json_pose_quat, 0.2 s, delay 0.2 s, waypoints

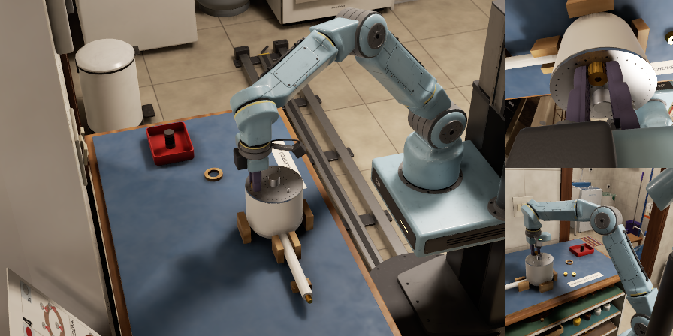R 586 224 1035, 1 0 -100, 4 -100 0, 16. Camera 911 1550 2172, -18 -76 -62, -97 26 -3
{"arm": {"position": [0.586, 0.224, 1.035], "rotation": [0.001, -1.000, -0.021, -0.005], "gripper": 0.016}}

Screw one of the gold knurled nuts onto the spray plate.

{"arm": {"position": [0.593, 0.221, 1.034], "rotation": [0.004, -0.915, 0.402, 0.001], "gripper": 0.000}}
